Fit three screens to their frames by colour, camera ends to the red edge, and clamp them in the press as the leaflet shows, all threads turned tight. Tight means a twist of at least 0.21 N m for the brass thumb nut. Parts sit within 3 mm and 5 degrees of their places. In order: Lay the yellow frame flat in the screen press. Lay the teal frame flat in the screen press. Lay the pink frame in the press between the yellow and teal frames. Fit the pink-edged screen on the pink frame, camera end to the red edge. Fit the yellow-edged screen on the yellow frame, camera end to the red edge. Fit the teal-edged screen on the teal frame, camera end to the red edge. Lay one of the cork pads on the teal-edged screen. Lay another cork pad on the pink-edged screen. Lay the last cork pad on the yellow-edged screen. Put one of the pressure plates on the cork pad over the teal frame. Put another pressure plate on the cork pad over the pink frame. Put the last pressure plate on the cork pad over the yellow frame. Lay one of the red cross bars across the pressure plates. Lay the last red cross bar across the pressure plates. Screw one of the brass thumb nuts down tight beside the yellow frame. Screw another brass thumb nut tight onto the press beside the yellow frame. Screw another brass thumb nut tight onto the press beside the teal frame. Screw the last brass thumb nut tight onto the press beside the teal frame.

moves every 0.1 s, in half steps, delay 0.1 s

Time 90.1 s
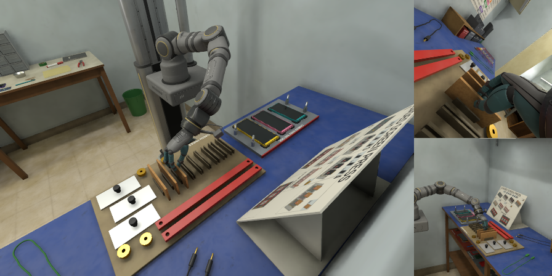C540 R466614352479597484423474442002t513532605i520546605m506546606e504553452

R500474500
R500450500
R500424502
R504418506502502498500
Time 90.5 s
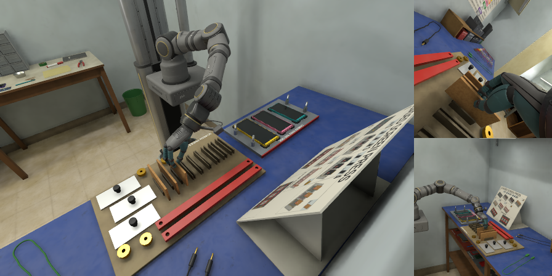C540 R466607352479597484423474442002t513532605i520546605m506545606e504549453

R529430521508502492500
R558448539515502481500
R585474558521500473500
R597490568525500469500
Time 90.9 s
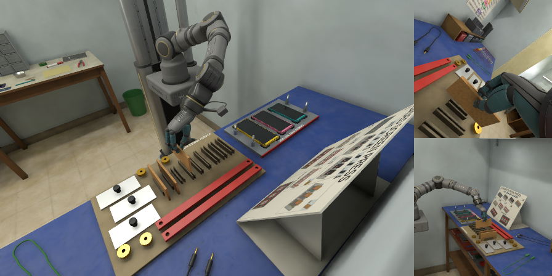C540 R474597358488599491421485441002t513531605i520546605m506545606e503540457

R603500571527500467500e494448534
R605504573527500467500e491454530
R603504573526500465500e489458527
R603506573526500465500e491466524
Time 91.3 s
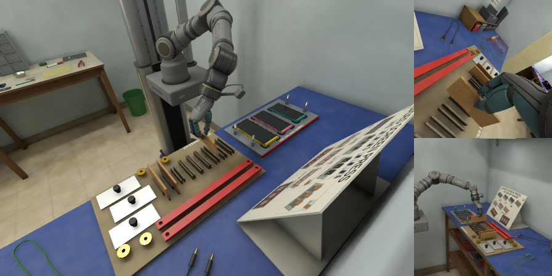C540 R493597371507600506420509440002t513531605i520546605m506545606e503532463

R605506573526500465500e491470520
R605506573527500467500e491474516
R605506573527500467500e493480514
R603506571527502467500e503492516
